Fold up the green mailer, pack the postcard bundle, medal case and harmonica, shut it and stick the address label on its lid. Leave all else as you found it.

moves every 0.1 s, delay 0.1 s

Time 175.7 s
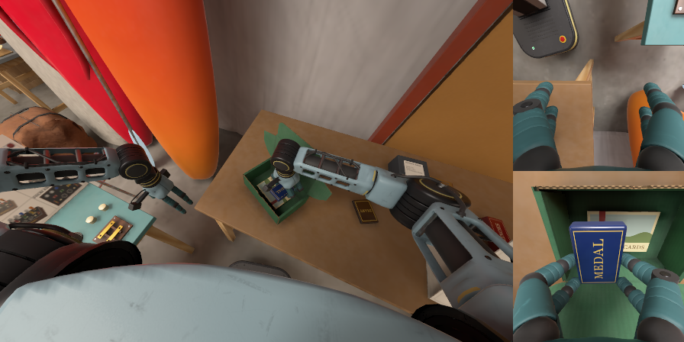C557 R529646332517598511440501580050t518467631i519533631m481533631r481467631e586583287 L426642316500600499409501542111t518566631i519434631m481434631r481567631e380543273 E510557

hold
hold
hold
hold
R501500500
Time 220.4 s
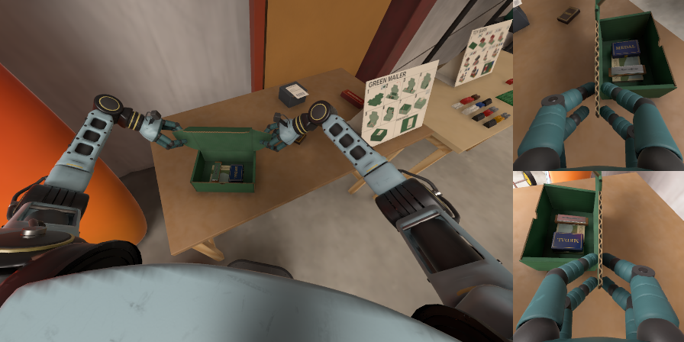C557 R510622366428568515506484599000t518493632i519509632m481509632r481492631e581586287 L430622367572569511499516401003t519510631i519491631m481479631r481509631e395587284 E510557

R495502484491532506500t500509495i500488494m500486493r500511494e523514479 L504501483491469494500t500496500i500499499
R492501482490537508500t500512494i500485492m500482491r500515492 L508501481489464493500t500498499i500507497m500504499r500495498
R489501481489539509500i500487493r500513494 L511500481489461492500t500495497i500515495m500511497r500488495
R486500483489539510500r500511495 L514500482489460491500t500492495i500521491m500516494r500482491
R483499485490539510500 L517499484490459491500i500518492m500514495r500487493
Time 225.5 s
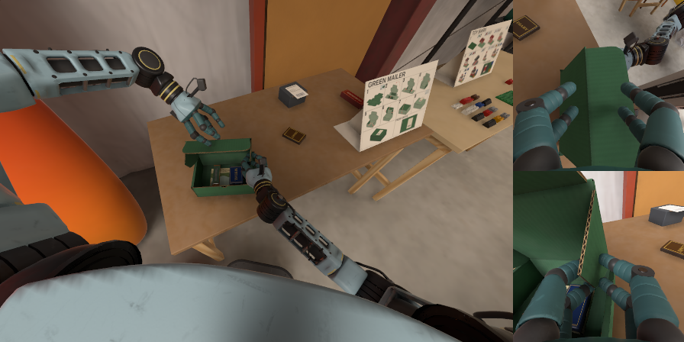C557 R496629350472525593596512526000t519493631i519507630m481507630r481493630e567618246 L469597351563574477497472404056t519536631i519464631m481464631r481536631e398533301 E510557

L501521496502499500500
L501515496509500500500
L500511497513500500500
L500509499512500500500
L500509501509500500500
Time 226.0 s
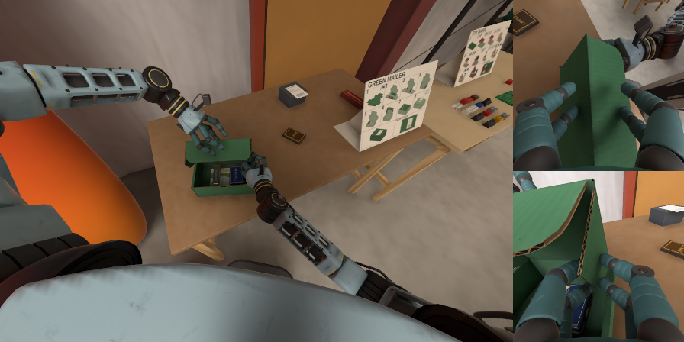C557 R496629350471525593596512526000t519493631i519507631m481507630r481493630e567618246 L470606350564575481498477403056t519536631i519464631m481464631r481536631e397536301 E510557

L501508501506500500500r500501501
L501506501
hold
L500502500
Rt499512494i501486494m501489496 Lr500499500
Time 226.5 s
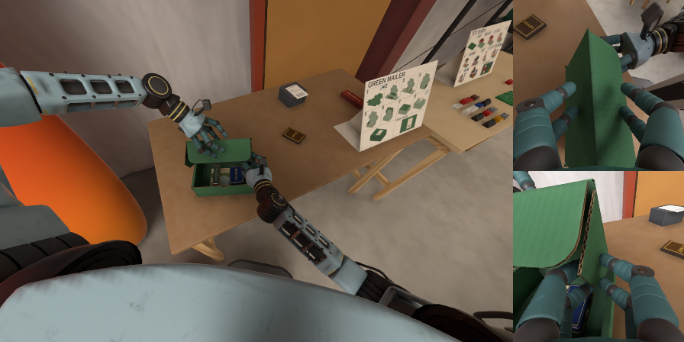C557 R496629350472525593596512526000t519493631i519507631m481507630r481493630e567618246 L470608351564576488498486401056t519536631i519464631m481464631r481537631e396536300 E510557

Lr500498500
L500499499500499500500
Ri501486493m501489495r501517491 L500491499498497500500
L499480500496495500500r500498500
L495471499495494499500r500497500
L488467498496494499500
L472467494498495500500r500496500
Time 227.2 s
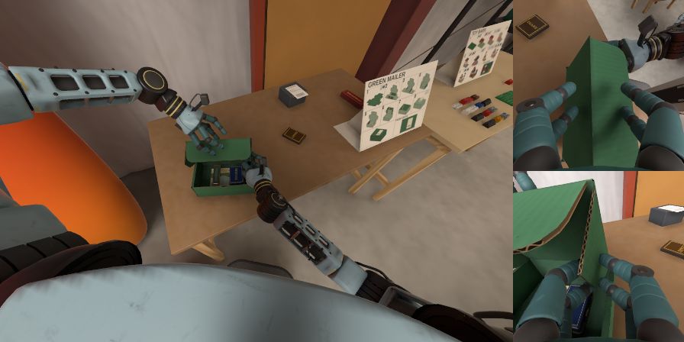C557 R496629350471525593596512526000t518493631i519507631m481507630r481493630e567618246 L469603351564576488503482402056t519536631i519464631m481464631r481538631e395535298 E510557

L455470491501498500500r500498500
L441482485505499500500r500501500
L435496480508500501500
L435509477510501501500
Ri501486493m501489496r501517491 L440517478511501501500
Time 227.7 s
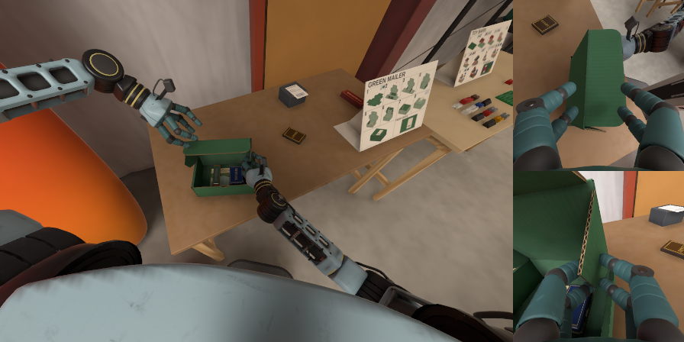C557 R496629350471525593596512526000t518493631i519507631m481507630r481493630e567618246 L450593346565575494507486401056t519536631i519464631m481464631r481535631e382540281 E510557

L451527480509501502500
L464535483507500502500
L479546486504500502500
L491554489e501517485
L500559491
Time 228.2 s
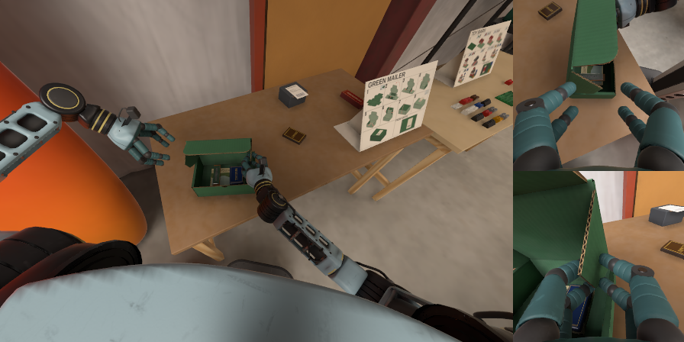C557 R496629350471525593596512526000t518493631i519507631m481507630r481493630e568618246 L430605339565576504507500400056t519536631i519464631m481464631r481536631e378565262 E510557

L504557492
L510542493
R501505500 L514526495
R501504500498500500500 L515511496
R501503501496500499500t500513493i501486493m501490496r501517491 L513504497
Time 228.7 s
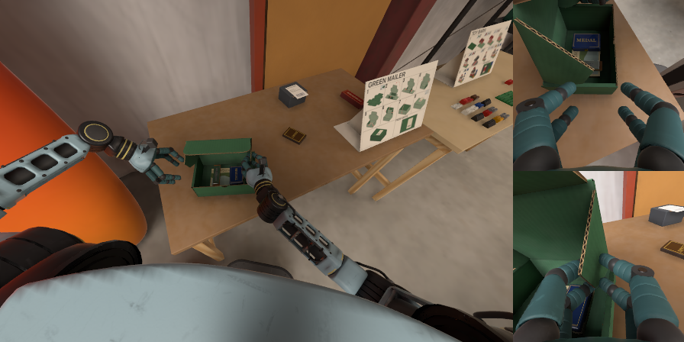C557 R496629350472525593596512526000t518493631i519507631m481507630r481493630e567618246 L433626336564576504507500400056t519536631i519464631m481464631r481536631e378567262 E510557

R501501502494500499500 L511501498
R501500502494500499500 L510501498
R501500502495500500500 L511501498
R501500502496499500500t499512494i501486493m501489496r501516491 L510500498i500501500
Ri501486494m501488496r501516492 L509500498i500502500
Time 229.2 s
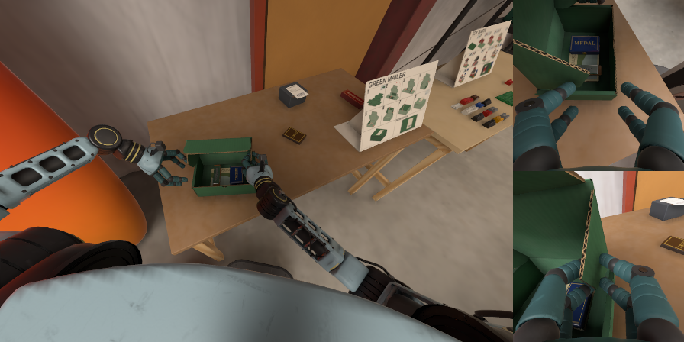C557 R497628350472531591596513525000t519493631i519507630m481508630r481494630e568618249 L437627335564577505507500400056t519536631i519463631m481464631r481536631e378566263 E510557

Ri501486494m501488496r501516492 L507500499
R501503500502500500500i501486494m501488495r501516492 L505501498
R501505499505500500500 L503502497i500502500e499496500
R501506498506500500500 L501504496i500502500
R501507497507500500500e491504485 L500505495
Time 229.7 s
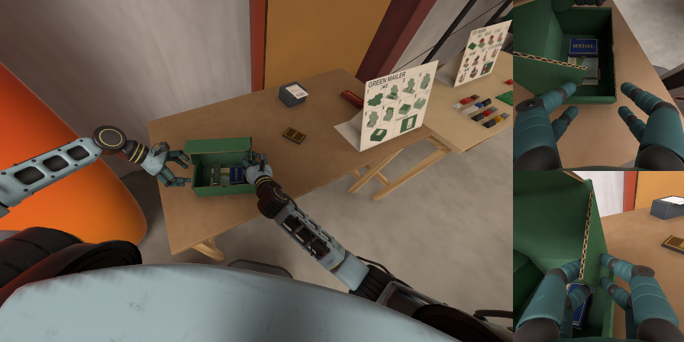C557 R497628350471531591596513526000t518493631i519507631m481508631r481494630e568618248 L440628334564577504507500400056t519536631i519464631m481464631r481536631e378565263 E510557

R500507498506500500500e488504484 L500505496
R500506498505500500500e487504484 L500504496
L500503497
hold
R501503500
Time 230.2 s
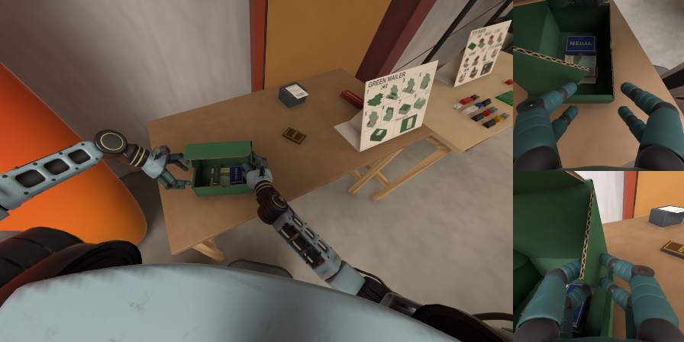C557 R497630350471523593596511527000t518494631i519508631m481508631r481494630e565619243 L439630333564577504507500400055t519536631i519465631m481464631r481536631e378565263 E510557

hold
R501502500500500500500
hold
hold
R500503500502500500500 L502499499i500500501
R500505499504500500500e489502489 L503499499
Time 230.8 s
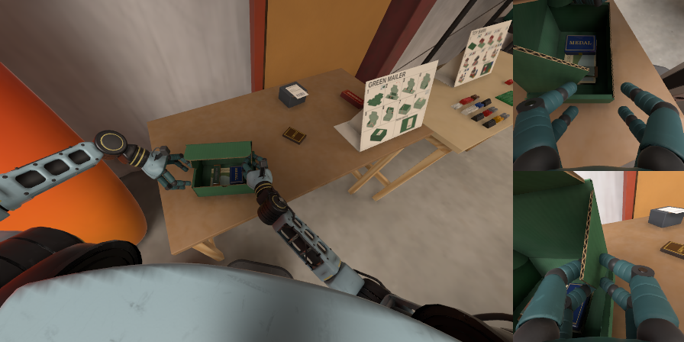C557 R497630349471522593596511527000t518493631i519508631m481508631r481494630e565619242 L439630333564577504507500400055t519536631i519465631m481464631r481536631e378565263 E510557

R501506498504500500500e485502485 L503500499i500499500
R501506498503500500500e485501485 L501501498
R501504499502500500500e490500491 L497501498
L491500498
L483494499
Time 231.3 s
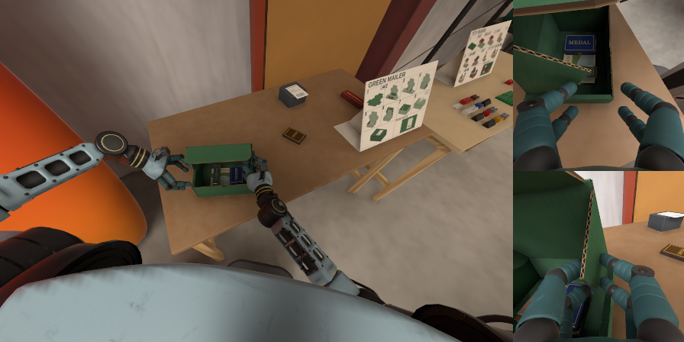C557 R497631349471518594596510527000t518493631i519508631m481508631r481494630e560620237 L439630333564577504507500400055t519536631i519465631m481464631r481536631e378565263 E510557

L476485499
L478466501i500499500
L485448503
L497438506499501500500
L506438508496500500500
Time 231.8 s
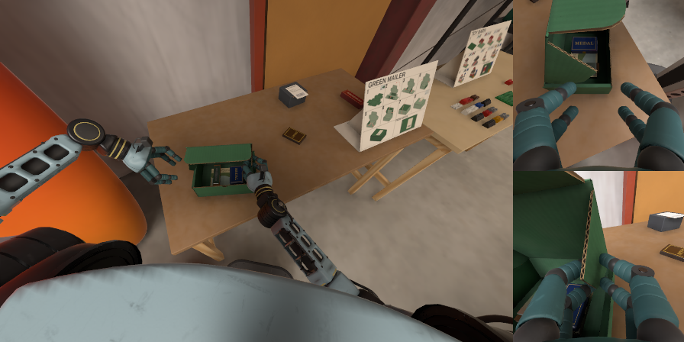C557 R497631349471517594596510527000t518493631i519508631m481508631r481494630e560620237 L431618334564577505507500400055t519536631i519464631m481464631r481536631e378569257 E510557

L521445512492500499500
L535454515488500499500
L549463519485500499500
L557471521483499499500e520423561
L563481520485499499500
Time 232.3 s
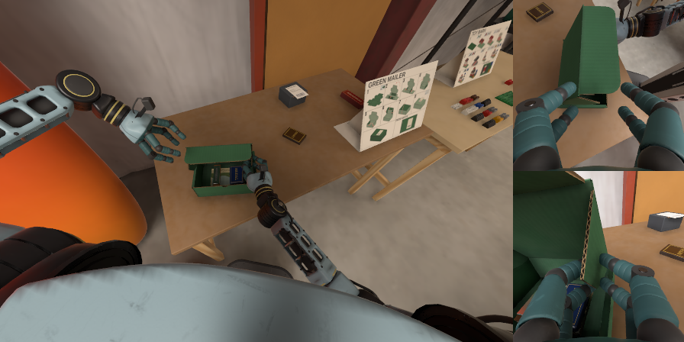C557 R497631349472517594596510527000t518494631i519508631m481508631r481494630e560620237 L443597340564576493507485401056t519536631i519464631m481464631r481536631e378553270 E510557

L566493517489499498500
R500502500 L561506513
L550516508
L533523504500499499500
L519526501
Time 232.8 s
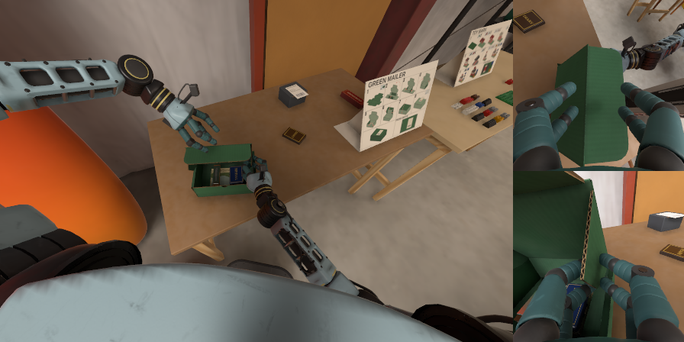C557 R496631349472517594596510527000t518493631i519508631m481508631r481494630e559620236 L468597346565574483507472404056t519536631i519464631m481464631r481536631e391533293 E510557

L508524499502499499500
L503519497504500500500
L501514497508500501500
L501511497512500501500
L501509499513500501500
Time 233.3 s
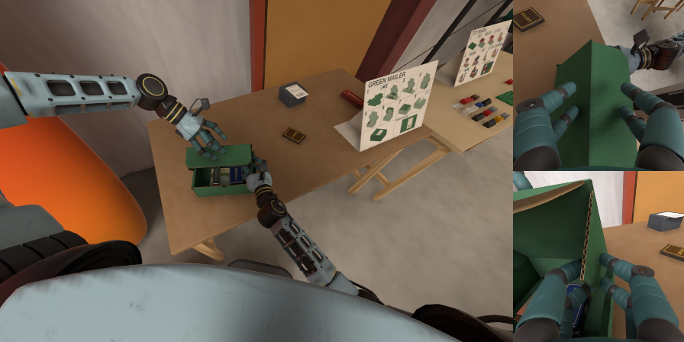C557 R496631349472517594596510527000t518494631i519508631m481508631r481494630e559620236 L471606346565575488507478403056t519536631i519464631m481464631r481537631e393535296 E510557

L500508500511500501500r500499500
L500508501508500501500
L500507501505500500500
L501505501
hold
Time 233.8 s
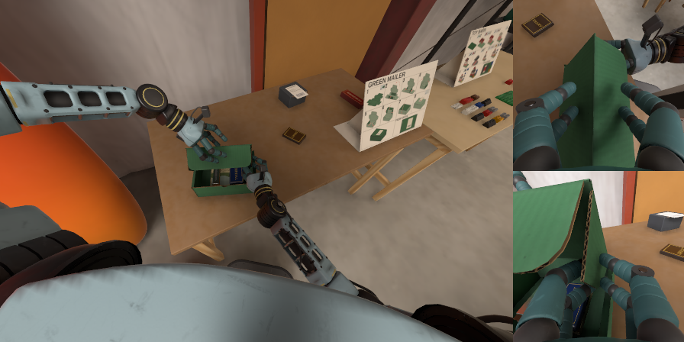C557 R496631349472517594596510527000t518494631i519507631m481508631r481494630e559620237 L471609346565576498508490401056t519536631i519464631m481464631r481537631e391536294 E510557

L501501500
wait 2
Rt500506497i500493497m500493497r500508496
Rt500501500i500501500m500501500r500501500
Rt500498500i500502500m500502500r500498500 Lr500498500
Rt500496500i500504500m500504500r500496500
Rt500490500i500509500m500509500r500489500
Rt500490500i500511500m500510500
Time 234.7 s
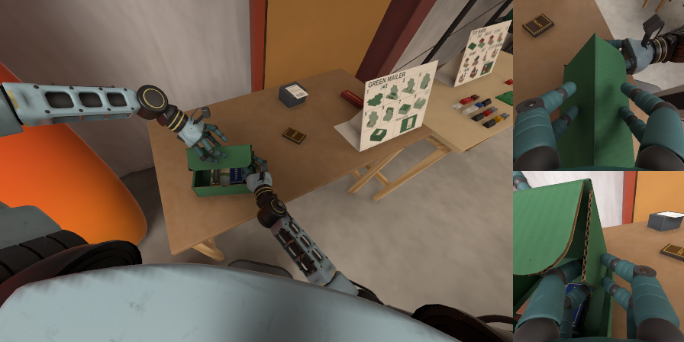C557 R496632349472518594596510527003t518491631i519510631m481511631r481492631e559620237 L471610347565576498507491401056t519536631i519464631m481464631r481536631e391536294 E510557

Ri500508500m500509500
Rt501498500i500503500m500506499
R501499498i500499500m500499500
R501499497m500497500e497501495
R503499492i500499500e496501489
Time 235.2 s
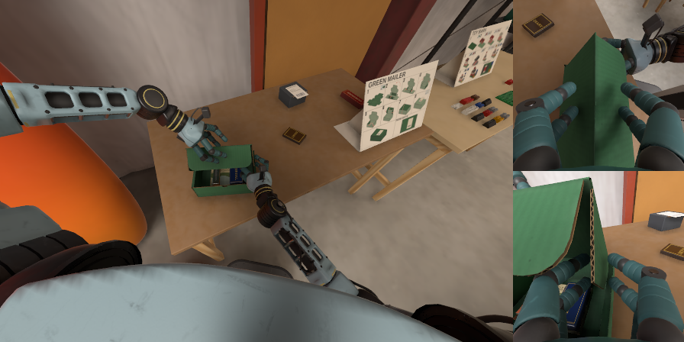C557 R496632349471518594596510527021t519482631i519519631m481522631r481482631e559620237 L471610346565576498508491401056t519536631i519464631m481464631r481536631e391536294 E510557

R505497486e497501482
R508496477m500499500e504500476
R510495468e510499470
R518495464e518497466 L500502498502499501500
R530496463e527494463 L500505497504499501500r500497500
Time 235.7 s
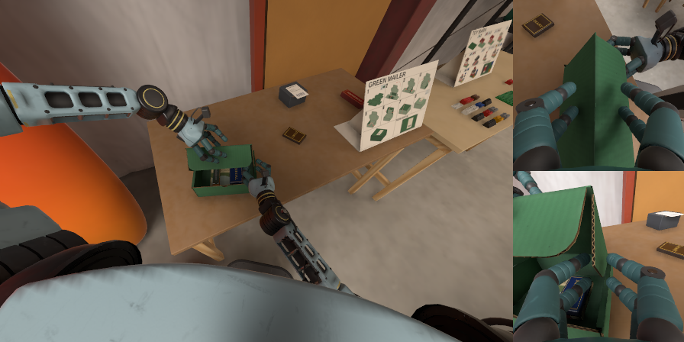C557 R499630342471518594596510527020t519482631i519518631m481518631r481482631e560620229 L471610346565576498507491401056t519536631i519464631m481464631r481536631e391536294 E510557

R543497469 L500509494507499501500
R553495478e538489469 L501512491510499501500
R555493487 L501516488514500501500
R550491494 L501519485518500502500
R538492497 L501522483521500502500
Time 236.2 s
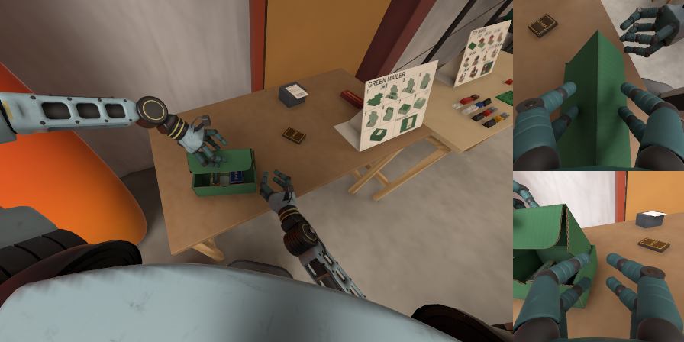C557 R516629330471518594596510528020t519482631i519518631m481518631r481482631e575616215 L471614344564577507509502400056t519536631i519464631m481464631r481536631e389537291 E510557

L502523483523500502500
R509497499 L502518486519501501500
L501509491511501500500
L501503496m500501500
R500500500
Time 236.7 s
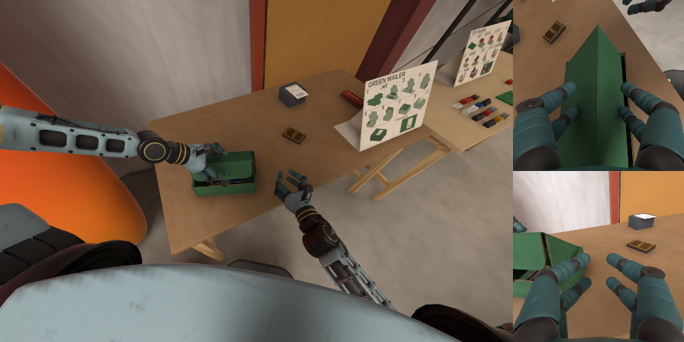C557 R526626330471518594596510527020t519482631i519518631m481518631r481482631e583613213 L471622339562573528508529405056t519536631i519464631m481463631r481536631e390531290 E510557

hold
Lm500502500r500499501
hold
L501501499501500500500m500503500
L502506496505500500500
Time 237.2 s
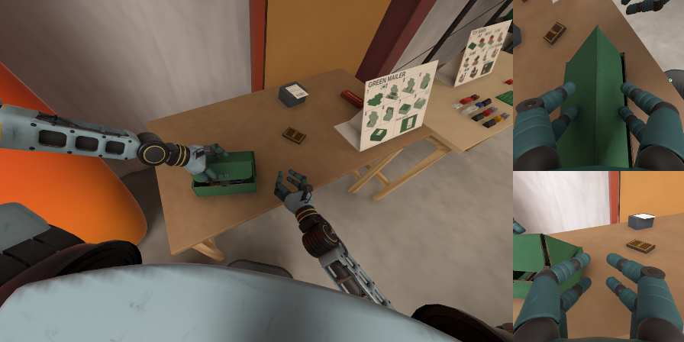C557 R526627330471518594596510527020t519482631i519518631m481518631r481482631e582614213 L471622339562573528508530405056t519536631i519464631m481463631r481536631e391530291 E510557

L502510493509500501500r500498500
L502512492512500501500m500503500
L501512494513500502500m500504500e543486527
L501513495513500502500e525503520
L499513495512499502500e514510516
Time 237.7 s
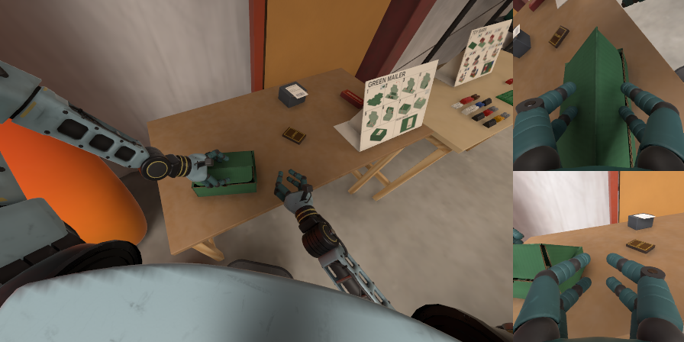C557 R526627330471518594596510527020t519482631i519518631m481518631r481482631e582614213 L471626336562569538508543410056t519536631i519464631m481463631r481537632e408518301 E510557

L500512495510499501500m500504500r500496499e508513513
L500509496m500504500e498512506
L500504497492500499500e475511489
L500499497479500498500e450518471
L500497498471500498500m500505500r500496500
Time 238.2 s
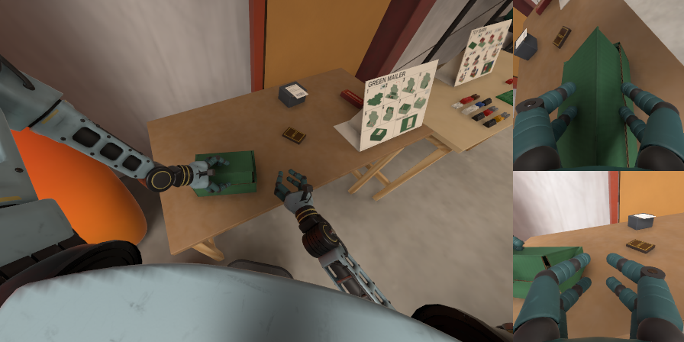C557 R526627330471518594596510527020t519482631i519518631m481518631r481482631e582614213 L472629335561567542508547412056t519536631i519464631m481463631r481536631e409523305 E510557

L500497498470501498500m500505500r500499500
L499500499473501498500m500506500r500502500
L499504499477500498500
L499508498482500498500
L500510497487500499500
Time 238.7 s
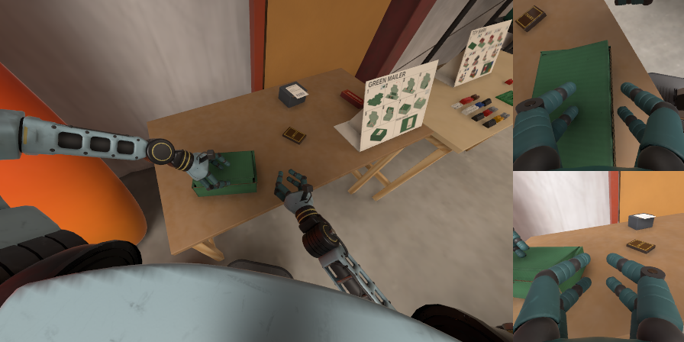C557 R526626330471518594596510527020t519482631i519518631m481518631r481482631e583614213 L472630334563576513509509401056t519536631i519464631m481464631r481535631e390538292 E510557

L500511497492500499500m500506499
L501511497
L501508498
L501503498m500503500
L501496498m500501500
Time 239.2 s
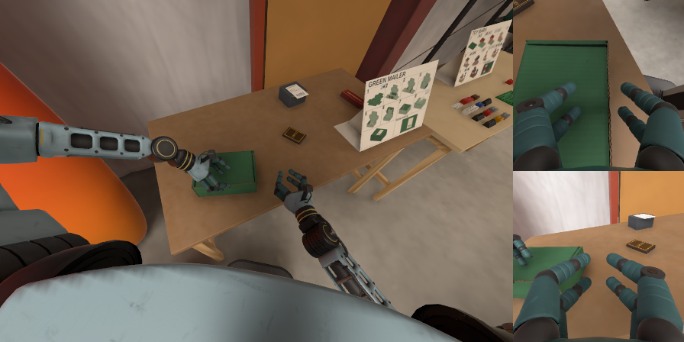C557 R526626330471518594596510527020t519482631i519518631m481518631r481482631e582614213 L472634333564577506508500400056t519536631i519464631m481467630r481536631e390543294 E510557

L501489498
L501475499m500499500e496486492
L501465499m500497500
L501471498
L501484499
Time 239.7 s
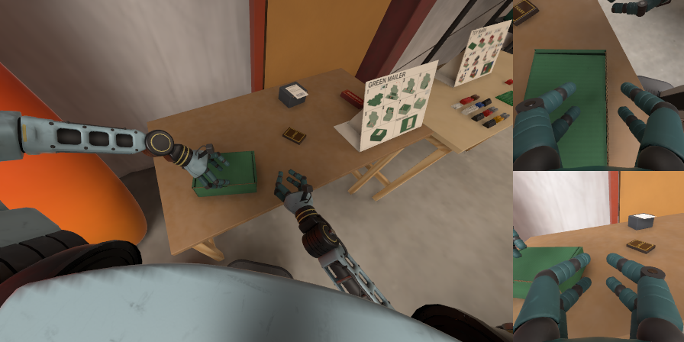C557 R526627329471518594596510527020t519482631i519518631m481518631r481482631e582614213 L472626333564577506509500400056t519536631i519464631m481466631r481536631e388540291 E510557

hold
hold
hold
hold
L500499498
R510498500497500494500t500498500i500502500m500502500r500498500 L488494498
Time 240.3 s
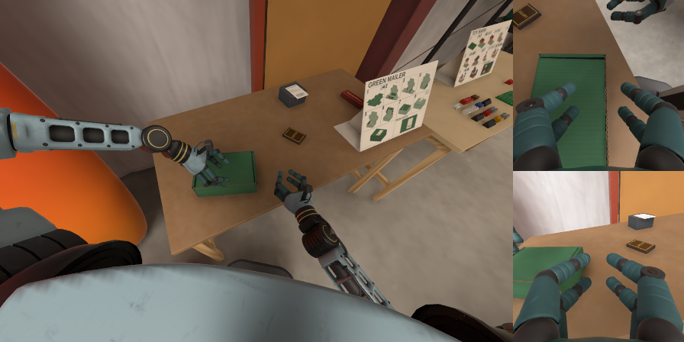C557 R526627329471518594596510527020t519482631i519518631m481518631r481482631e582614213 L472624333564577505509500400056t519536631i519464631m481465631r481536631e388539290 E510557

R525497503492501481500 L467486497
R537496504487501472500 L453483496
R538497504486500470500e552478541 L454486494
R535498503486500472500e540479536 L459493493
R534498503485499472500 L457496494
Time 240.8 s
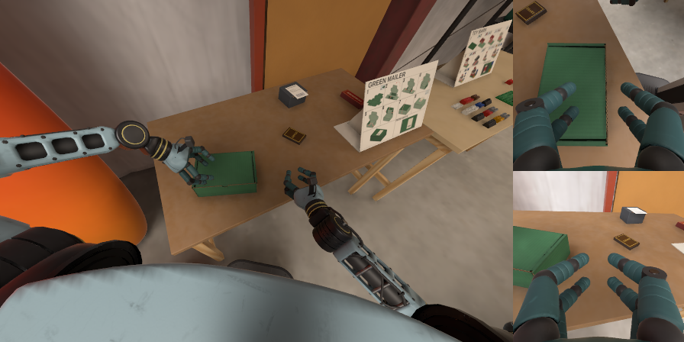C557 R536626331479535591596488527023t519480631i519520631m481520631r481480631e598608223 L458619332564576506509500400056t519536631i519464631m481465631r481536631e378551273 E510557

R540496505483498469500 L447496494
R545496506480496465500 L438495493
R548495506478494463500 L433495492
R543495505479494468500 L440495492
R528496503486496479500 L462497495
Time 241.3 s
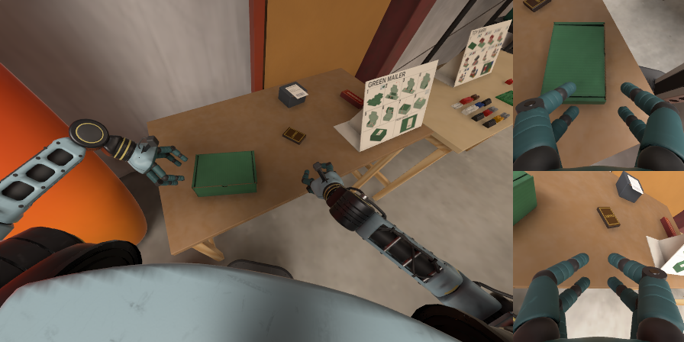C557 R553626333499562578580453538023t519480631i519520631m481520631r481480631e609599238 L435617330565576506509500400056t519536631i519464631m481465631r481536631e379575253 E510557

R513498501493499490500 L483498497
hold
hold
hold
hold
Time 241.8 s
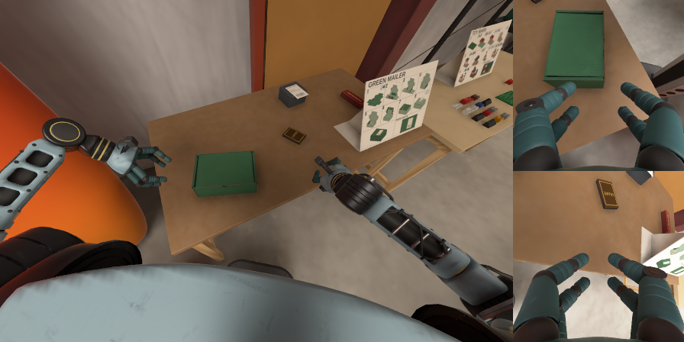C557 R561625334509571570569445547023t519480631i519520631m481520631r481480631e611596243 L426616329564576505509500400056t519536631i519464631m481465631r481536631e380577250 E510557

hold
R500500500 L500500500
hold
hold
L500499499
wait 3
B503497505
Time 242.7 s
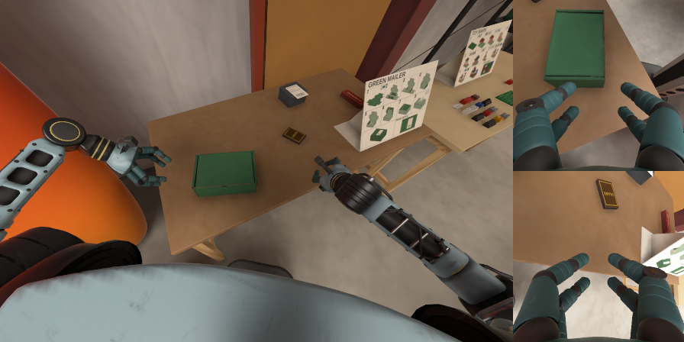C557 R561625334509571570569445547023t519480631i519520631m481520631r481480631e611597243 L426616329564577505509500400056t519536631i519464631m481465631r481536631e380577250 E510557

B508491516
B515484530
B522478542
B528472553
B533467563
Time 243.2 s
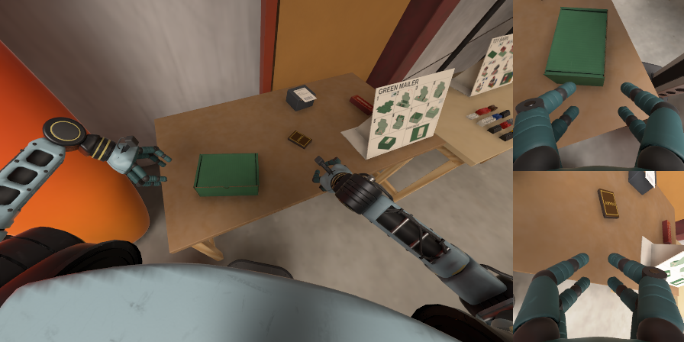C557 R561625334509570570569445546023t519480631i519520631m481520631r481480631e612597244 L426616329564577505509500400056t519536631i519464631m481465631r481536631e381577251 E510557

B536464570
B539462575
B541461577
B541461577
B539463573
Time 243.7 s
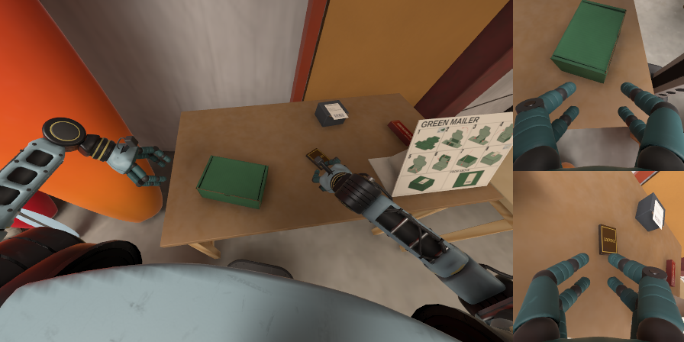C557 R561625334509571570569445547023t519480631i519520631m481520631r481480631e611597244 L426616329564577505509500400056t519536631i519464631m481465631r481536631e380577251 E510557

B536465568
B531469560
B526474550
B520480539
B513487526
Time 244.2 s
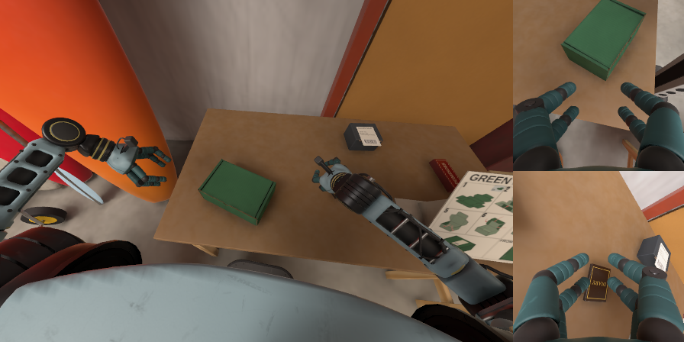C557 R560625334509571570569445547023t519480631i519520631m481520631r481480631e610597243 L425616329564577505509500400056t519536631i519464631m481465631r481536631e379577250 E510557

B506494512
hold
hold
hold
hold
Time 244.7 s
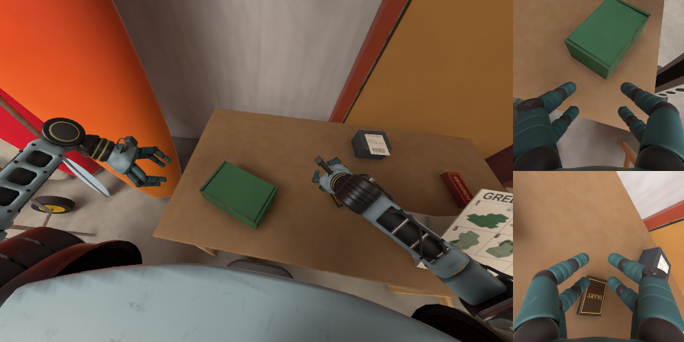C557 R561625334509571570569445547023t519480631i519520631m481520631r481480631e611597243 L426616329564577505509500400056t519536631i519464631m481465631r481536631e380577250 E510557

hold
hold
hold
R522496505505497494500
R544493511510494488500
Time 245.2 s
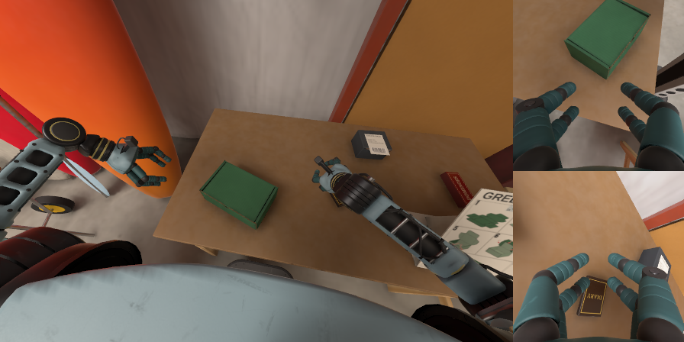C557 R560625334509571570569445547023t519480631i519520631m481520631r481480631e611597243 L426616329564577505509500400056t519536631i519464631m481465631r481536631e380577250 E510557

R561491516514492483500
R565489517515492481500
R565490517515493480500
R564489517515494480500e518467483
R564490517514494480500
